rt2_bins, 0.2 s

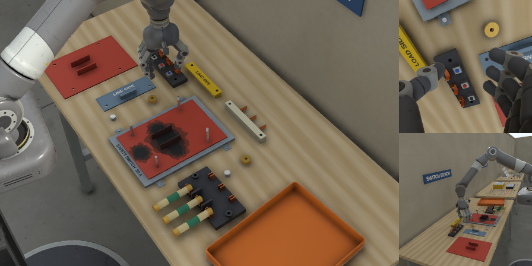R 589 299 962, -1 1 -100, -96 26 1, 65, tips 0 -45 176, 30 44 178, 0 44 178, -30 43 178. Base. Camera 136 -1093 2293, 25 61 -75, 91 -42 -4

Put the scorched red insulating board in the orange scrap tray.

0 115 94 132 129 129 83 141 128 128 128 128 128 128 128 128 128 128 127 128 128 128 128
